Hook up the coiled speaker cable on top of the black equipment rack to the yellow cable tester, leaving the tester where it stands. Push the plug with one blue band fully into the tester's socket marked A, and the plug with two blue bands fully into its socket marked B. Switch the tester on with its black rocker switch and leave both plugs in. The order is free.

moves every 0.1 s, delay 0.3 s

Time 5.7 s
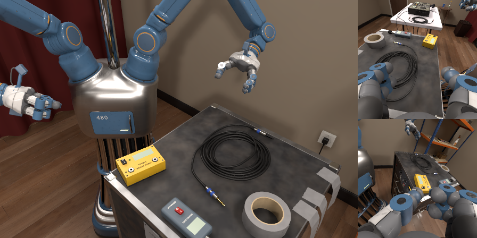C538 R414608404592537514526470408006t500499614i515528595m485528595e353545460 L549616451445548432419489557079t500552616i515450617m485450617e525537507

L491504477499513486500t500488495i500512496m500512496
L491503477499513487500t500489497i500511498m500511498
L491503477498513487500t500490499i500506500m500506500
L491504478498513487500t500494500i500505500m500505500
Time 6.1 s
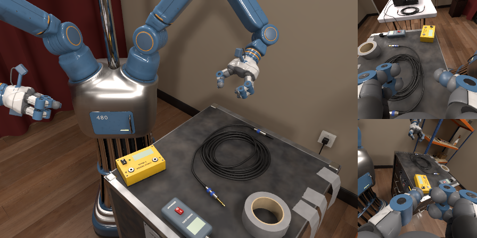C538 R414608404592537514526470408006t500499614i515528595m485528595e353545460 L545618440444559442431505572050t500538610i515465610m485465610e524537503

L491504477499512487500t500495500i500505500m500505500
L491504477499512487500t500497499i500503499m500503499
L491504477499513487500t500492495i500507496m500507496
L491503477499513487500t500498499i500502499m500502499
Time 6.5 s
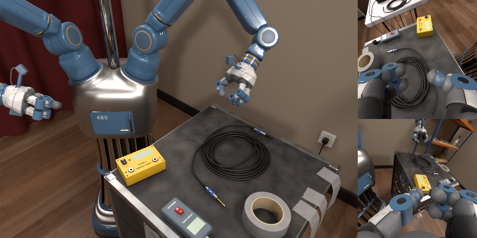C538 R414608404592537514526470408006t500499614i515528595m485528595e353545460 L541619430446569452449519584032t500527608i515473610m485473610e524537499

L491504477499513487500t500494497i500505498m500505498
L491504477498513486500t500502502i500499502m500499502
L490504477498513486500t500499500i500501500m500501500
L490504476499513487500t500503503i500498502m500498502
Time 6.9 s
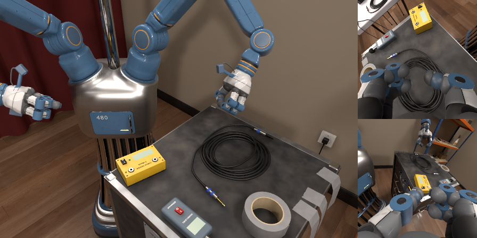C538 R414608404592537514526470408006t500499614i515528595m485528595e353545460 L537621419452578461472528592022t500522606i515478608m485478608e523538494

L491505476499513487500t500502502
R500500500 L491504476499512487500i500499501m500499501
L491504477498512487500
L490505477498513487500
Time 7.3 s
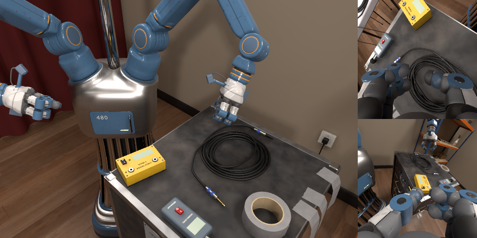C538 R414608404592537514526470408006t500499614i515528595m485528595e353545460 L533623409461587468498534594022t500523607i515478609m485478609e523540488

L491506476499513487500
L491506476499513486500
L492507477498513486500
L492509478498513487500
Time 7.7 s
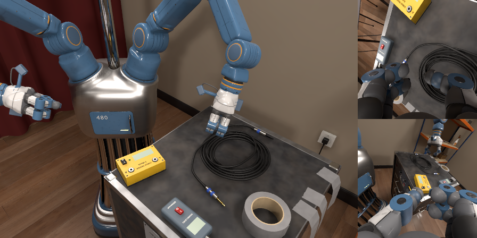C538 R414608404592537514526470408006t500499614i515528595m485528595e353546460 L528626398473592473523534591024t500524608i515478609m485478609e521542480

L493511479499513487500
L494513479499513487500
L495515480498513487500
L497518481498512487500
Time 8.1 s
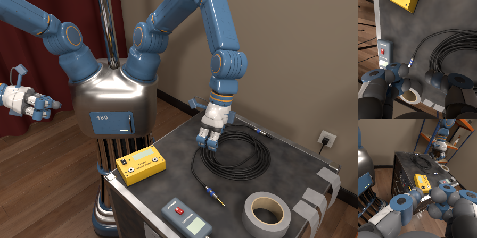C538 R414608404592537514526470408006t500499614i515528595m485528595e353546460 L525629389486596474544529585024t500524608i515478609m485478609e517545471

L498520483499512487500
L499522485499512488500
L500522488498510489500
L502522492499508491500
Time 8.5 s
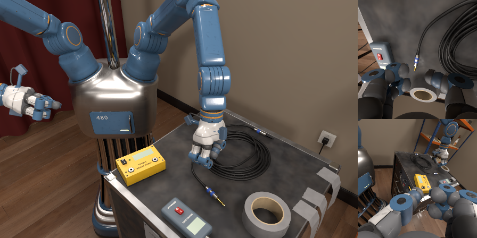C538 R414608404592537514526470408006t500499614i515528595m485528595e353546460 L523637379502597474567518572024t500524608i515478609m485478609e513549463

L503518495499506493500
L502513496499505495500
L501507498
L501502500500501499500
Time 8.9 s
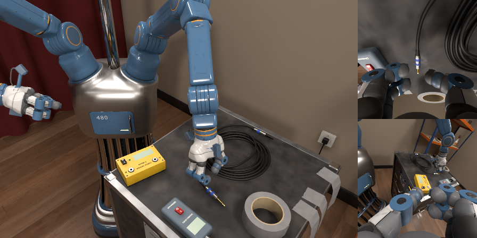C538 R414608404592537514526470408006t500499614i515528595m485528595e353546460 L523647374512595472579508561024t500524608i515478609m485478609e510554455

hold
hold
L500500500
L501503498503500502500
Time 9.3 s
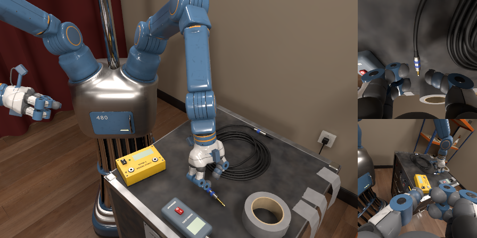C538 R414608404592537514526470408006t500499614i515528595m485528595e353546460 L524650373515595471582505558024t500524608i515478609m485478609e509556453

L502506497507500503500
L503510495510500505500
L502512494511500506500
L502514496510500506500
L502515497509500505500
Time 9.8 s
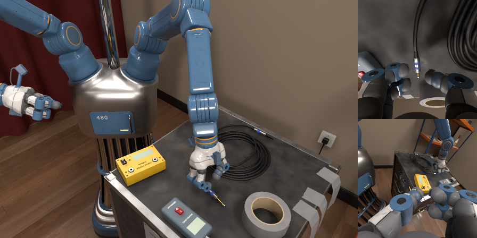C538 R414608404592537514526470408006t500499614i515528595m485528595e353546460 L524651372513596476581504558024t500524608i515478609m485478609e510559452

L501513498506500503500
L500511499503500501500
L500507500
L500504501
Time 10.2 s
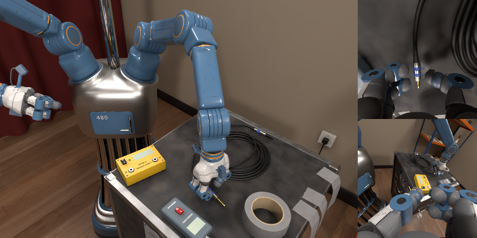C538 R414608404592537514526470408006t500499614i515528595m485528595e353546460 L525657370504600491581502558024t500524608i515478609m485478609e512572445

L500503501
L500504501t500501500
hold
hold
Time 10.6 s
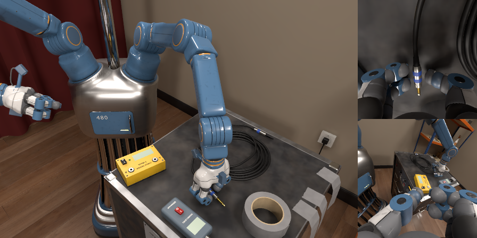C538 R414608404592537514526470408006t500499614i515528595m485528595e353546460 L525660370503600494581501558023t500523608i515478609m485478609e511576443

hold
L499502500500500501500t500502502
Lt500499502i500503500m500503500
Lt500497501i500505500m500505500
Lt500496501i500505500m500505500
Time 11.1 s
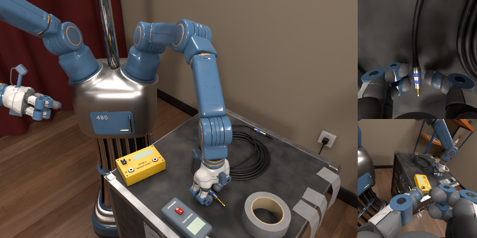C538 R414608404592537514526470408006t500499614i515528595m485528595e353546460 L526661370503600494581501558023t500523607i515478609m485478609e511576443

Lt500496501i500505500m500505500
L499502500t500496501i500505500m500505500
Lt500496501i500505500m500505500
Lt500496500i500501500m500506502
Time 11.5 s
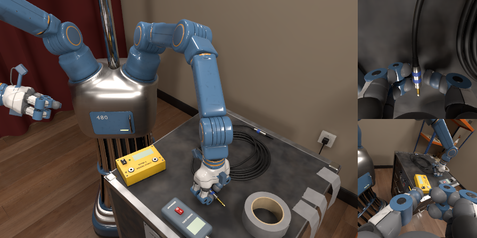C538 R414608404592537514526470408006t500499614i515528595m485528595e353546460 L526660370503600494581501558016t500520607i515482610m485482610e511576443

Lt500500499i500501499m500501500
Lt500494495i500507495m500506495
Lt500487489i500513490m500511489
Lt500484485i500516487m500515486
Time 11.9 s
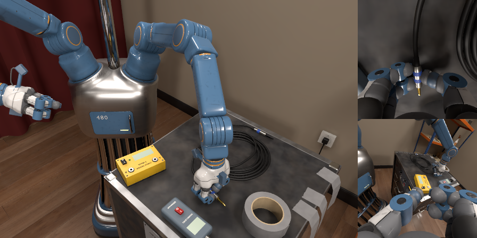C538 R414608404592537514526470408006t500499614i515528595m485528595e353546460 L526660370503600494581501558009t500517608i515484610m485486611e511576443

Li500515488m500514488
Lt500485487
hold
hold
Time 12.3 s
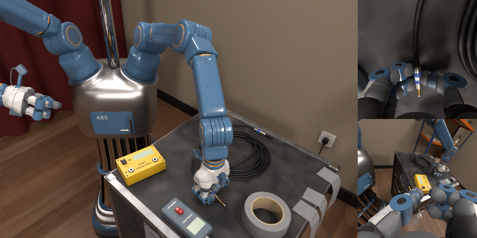C538 R414608404592537514526470408006t500499614i515528595m485528595e353546460 L525661370503600494581502558006t500515606i515486609m485487609e511576443

L499494502501499501500
L497487503502498503500
L494480504503497506500
L492475505504496508500
L489472506505494510500
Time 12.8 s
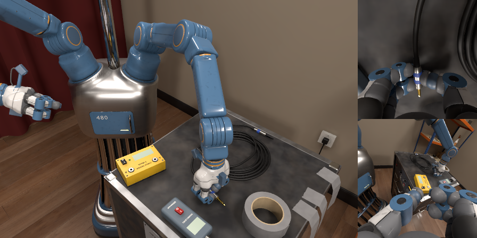C538 R414608404592537514526470408006t500499614i515528595m485528595e353546460 L525660370502600495581502559006t500515606i515486609m485487609e512576443

L485472506507493512500
L481474506508492514500
L478477506508492515500
L478480506508492515500
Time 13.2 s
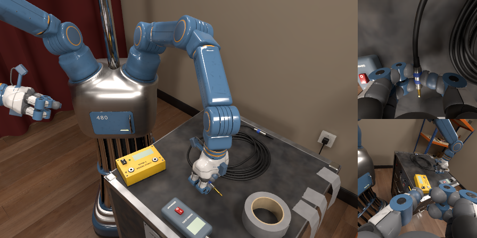C538 R414608404592537514526470408006t500499614i515528595m485528595e353546460 L522650372490600500576507564006t500515606i515486609m485487609e512574445

L477482506508491515500
L475484506508491515500
L474486506508492515500t500486488m500515487
L474487506509492515500
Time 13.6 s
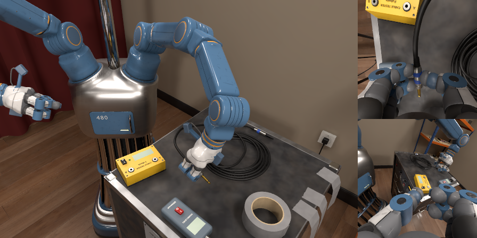C538 R414608404592537514526470408006t500499614i515528595m485528595e353546460 L513640374469595509565515574006t500515606i515486609m485487609e512576444

L474488505508492515500
L474490505508491515500
L474490505508491515500
L474491505508492515500
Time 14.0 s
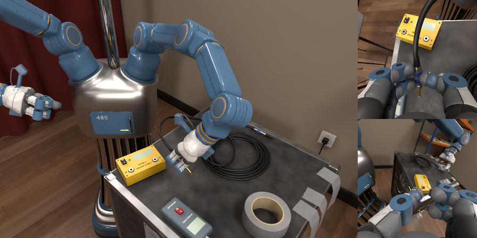C538 R414608404592537514526470408006t500499614i515528595m485528595e353546460 L501633377447583515551518584006t500515606i515486609m485487609e513578443

L473492505508492515500
L473494505508491515500
L474495505508491515500
L474496505508491515500
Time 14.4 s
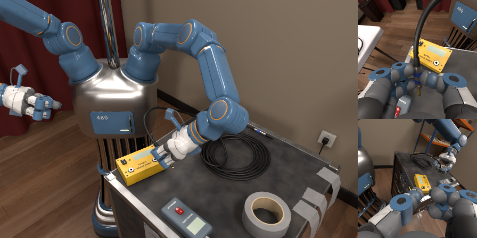C538 R414608404592537514526470408006t500499614i515528595m485528595e353546460 L490629379428567516536517592006t500515606i515486609m485487609e515578445

L475498505508492515500
L477501505508492514500e512508505
L479505504507493513500
L483509504506494511500
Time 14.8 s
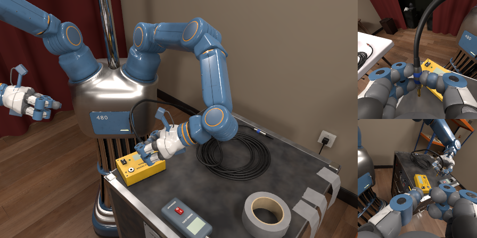C538 R414608404592537514526470408006t500499614i515528595m485528595e353546460 L478627381413547512520512597006t500515606i515486609m485486609e519577447

L486511503505494509500
L490512503503496506500
L494511502502497504500
L497506501
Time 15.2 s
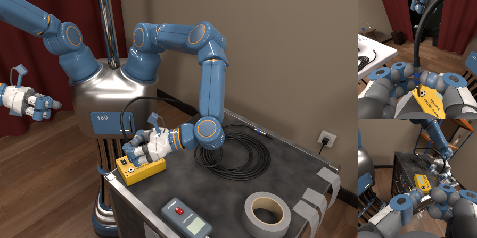C538 R414608404592537514526470408006t500499614i515528595m485528595e353546460 L469630382404528506508504600006t500515606i515486609m485486609e523581449

L499502501
L500500501501500500500
hold
Lt500486489m500516486
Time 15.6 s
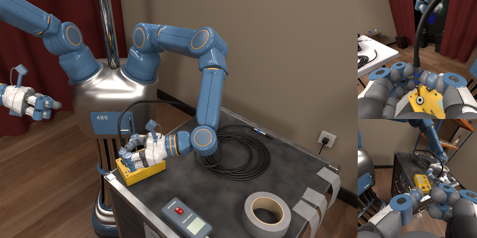C538 R414608404592537514526470408006t500499614i515528595m485528595e353546460 L466634383402521502503501600006t500515606i515486609m485486609e525585449

hold
hold
L499502500500500499500
L499504500
L500505501500500499500
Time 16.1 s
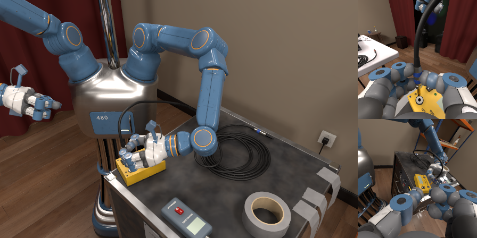C538 R414608404592537514526470408006t500499614i515528595m485528595e353546460 L466634383402521503503500600006t500515606i515486609m485486609e525585449

L500505501
L500505501501500499500
L501505500
L501505500
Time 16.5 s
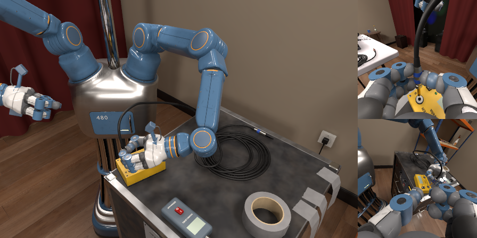C538 R414608404592537514526470408006t500499614i515528595m485528595e353546460 L466635383402521503503500600006t500515606i515486609m485486609e525586449

L500504500
L500503501
L501502501
hold
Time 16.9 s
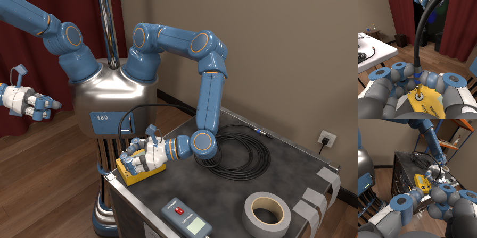C538 R414608404592537514526470408006t500499614i515528595m485528595e353546460 L466638383403522503503499600006t500515606i515486609m485486609e525587448

L501501500t500486490m499516485
L501501500
L501502500
L500502501
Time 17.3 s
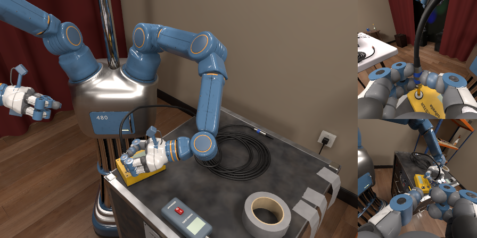C538 R414608404592537514526470408006t500499614i515528595m485528595e353546460 L466639383403522503503499600006t500515606i516486609m485486609e525588448

L499502501
L498503500
L498503500500500501500
L501504500500500503500
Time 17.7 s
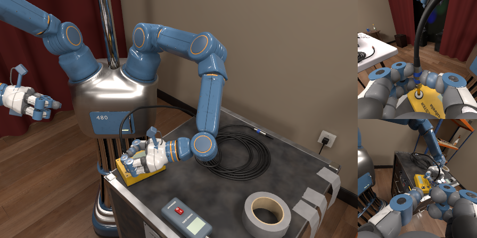C538 R414608404592537514526470408006t500499614i515528595m485528595e353546460 L466640383403522503503500600006t500515606i516486609m485486609e525589448

L503505500500499503500
L502506500501499502500
hold
hold
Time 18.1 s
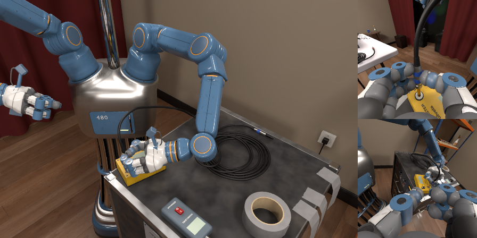C538 R414608404592537514526470408006t500499614i515528595m485528595e353546460 L466640383402520503503500600006t500515606i516486609m485486609e525590448

L499498500500500499500
L498490501500500498500
L496486500500500497500
L495487501500500497500
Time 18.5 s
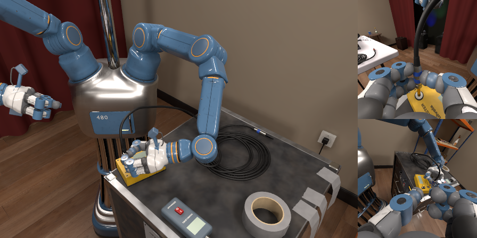C538 R414608404592537514526470408006t500499614i515528595m485528595e353546460 L466640383402518503503500600006t500515606i516486609m486486609e525591448

L496493501
L499497500
hold
hold
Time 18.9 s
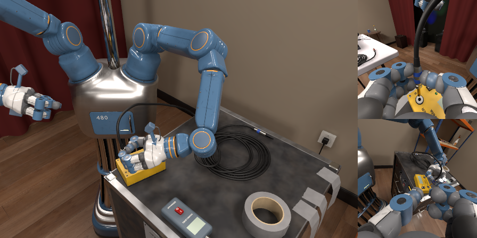C538 R414608404592537514526470408006t500499614i515528595m485528595e353546460 L465635383402522503503500600006t500515606i515486609m485486609e525585449

hold
Li499515488m499516484
hold
L501502501
